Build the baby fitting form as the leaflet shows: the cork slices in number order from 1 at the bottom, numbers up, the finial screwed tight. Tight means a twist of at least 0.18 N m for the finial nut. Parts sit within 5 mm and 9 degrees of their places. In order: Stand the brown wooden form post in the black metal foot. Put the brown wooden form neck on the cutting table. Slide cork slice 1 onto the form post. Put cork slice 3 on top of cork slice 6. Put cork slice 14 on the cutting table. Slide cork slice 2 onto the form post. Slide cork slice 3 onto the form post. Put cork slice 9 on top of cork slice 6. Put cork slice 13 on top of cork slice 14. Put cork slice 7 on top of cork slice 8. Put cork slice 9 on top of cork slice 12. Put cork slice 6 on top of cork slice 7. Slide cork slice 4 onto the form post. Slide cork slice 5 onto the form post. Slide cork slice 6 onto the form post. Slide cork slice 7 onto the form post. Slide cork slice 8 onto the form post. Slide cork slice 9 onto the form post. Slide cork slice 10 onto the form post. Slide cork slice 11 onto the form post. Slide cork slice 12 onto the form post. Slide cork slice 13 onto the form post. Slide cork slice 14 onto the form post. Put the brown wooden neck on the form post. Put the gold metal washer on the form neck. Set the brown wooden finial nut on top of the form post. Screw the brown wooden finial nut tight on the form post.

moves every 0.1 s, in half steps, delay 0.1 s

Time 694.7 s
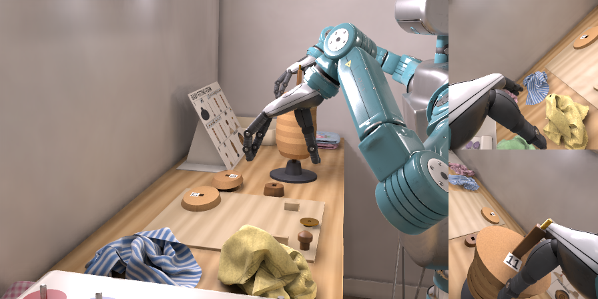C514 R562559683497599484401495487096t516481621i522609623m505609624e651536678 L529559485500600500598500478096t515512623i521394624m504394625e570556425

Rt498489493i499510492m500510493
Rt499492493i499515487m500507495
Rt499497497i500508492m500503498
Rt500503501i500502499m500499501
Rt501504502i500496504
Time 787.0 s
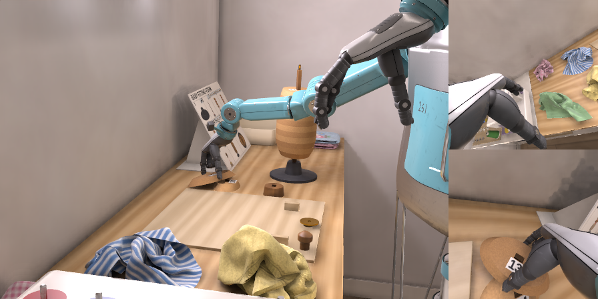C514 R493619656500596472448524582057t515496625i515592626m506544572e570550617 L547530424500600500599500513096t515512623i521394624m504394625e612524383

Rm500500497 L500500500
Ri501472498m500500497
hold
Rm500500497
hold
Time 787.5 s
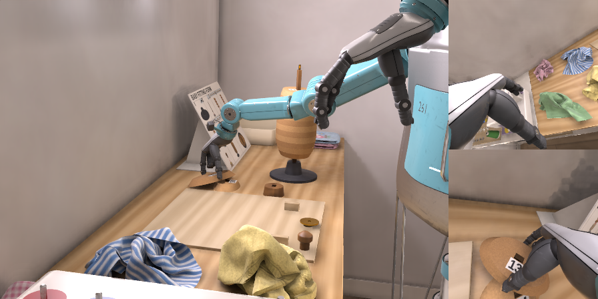C514 R493619656500596472448524582057t515496625i516591626m507544567e570550617 L548530424500600500599500513096t515512623i521394624m504394625e612524383

Rm500500497
R503500499501502503500
R503498499503502503500
R503496499504500506500m500501499
R503496499504500506500
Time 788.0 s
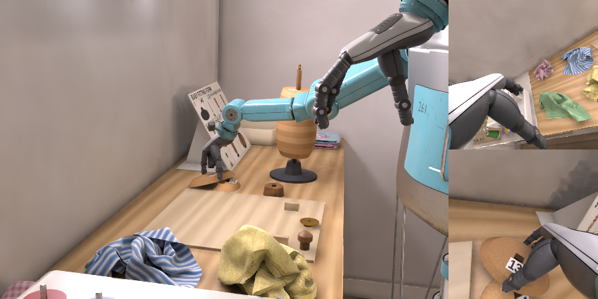C514 R494619656498596473448522583057t515496625i515591626m506544564e572552618 L548530424500600500599500513096t515512623i521394624m504394625e612524383

R503494497506500507500
R505492498507500510500
R508492497507500510500
R512494497507500510500
R519494496509502510500
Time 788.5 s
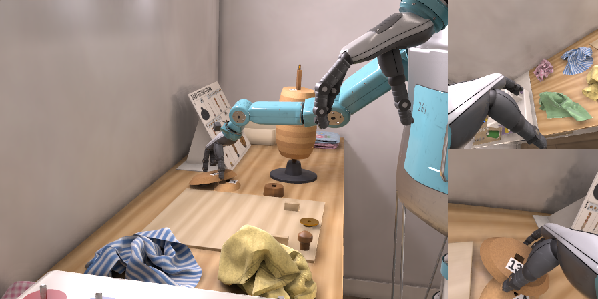C514 R495617655490597479446513583057t515496625i515591626m506545563e580558620 L548530424500600500599500513096t515512623i521394624m504394625e612524383

R529494493509502510500
R536496494509500510500
R534498493505500509500
R528500495503500508500
R519500496504500506500
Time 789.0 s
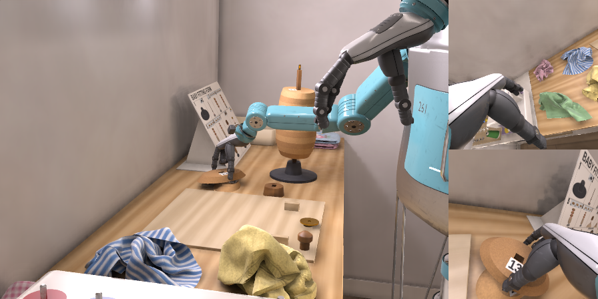C514 R502616654481597486447502585057t515496625i515591626m506545563e595563624 L548530424500600500599500513096t515512623i521394624m504394625e612524383

R512500497
R507500499
hold
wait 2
R501502498
R501506498
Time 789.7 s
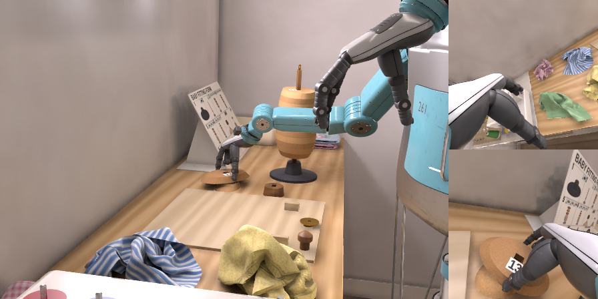C514 R505616654479597487446500584057t515496625i515591626m506545563e600565624 L547530424500600500599500513096t515512623i521394624m504394625e612524383

R500508500
R500508500
R500504500
hold
hold
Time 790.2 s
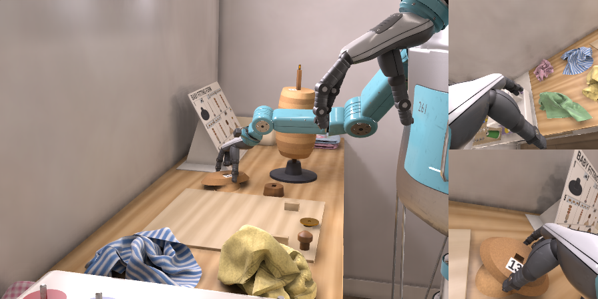C514 R505618654479597487446500584058t515496625i515592626m506545563e600565624 L548530424500600500599500513096t515512623i521394624m504394625e612524383

hold
R500502500t500522502i501479500
Rt500507501i500493500
Rt500499500i500501500
Rt500499500i500501500
R500500500t500499500i500501501
R500498500t500499500i500502501
Rt500498499i500502500
hold
Ri500505499m500499505
Rm500498507
